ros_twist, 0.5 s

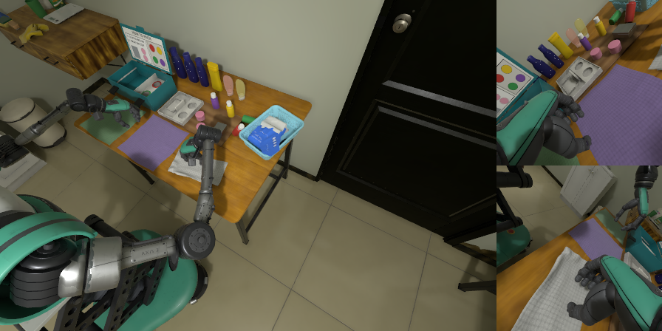R 527 -140 762, 1 -1 -100, -14 99 -1, 37, tips 15 21 124, 21 73 125, 4 73 125, -12 73 121, -28 76 109. L 549 202 808, 1 1 -100, -96 29 0, 34, tips 15 -22 125, 21 -71 125, 4 -71 125, -12 -71 122, -28 -73 109. Base. Camera 227 -613 1528, 42 30 -86, 48 -87 -7

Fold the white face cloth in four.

right_twist: {linear: {x: 0.000, y: 0.000, z: -0.048}, angular: {x: 0.00, y: 0.01, z: 0.02}}
right_gripper: {position: 0.037}
right_thumb: {thumb_x: 0.000, thumb_y: 0.000, thumb_z: 0.000}
right_index: {index_x: 0.000, index_y: 0.000, index_z: 0.000}
right_middle: {middle_x: 0.000, middle_y: 0.000, middle_z: 0.000}
right_ring: {ring_x: 0.000, ring_y: 0.000, ring_z: 0.000}
right_little: {little_x: 0.000, little_y: 0.000, little_z: 0.000}
left_twist: {linear: {x: 0.012, y: 0.034, z: -0.012}, angular: {x: 0.00, y: 0.01, z: -0.02}}
left_gripper: {position: 0.034}
left_thumb: {thumb_x: 0.000, thumb_y: 0.000, thumb_z: 0.000}
left_index: {index_x: 0.000, index_y: 0.000, index_z: 0.000}
left_middle: {middle_x: 0.000, middle_y: 0.000, middle_z: 0.000}
left_ring: {ring_x: 0.000, ring_y: 0.000, ring_z: 0.000}
left_little: {little_x: 0.000, little_y: 0.000, little_z: 0.000}
cmd_vel: {linear: {x: 0.000, y: 0.000}, angular: {z: 0.000}}
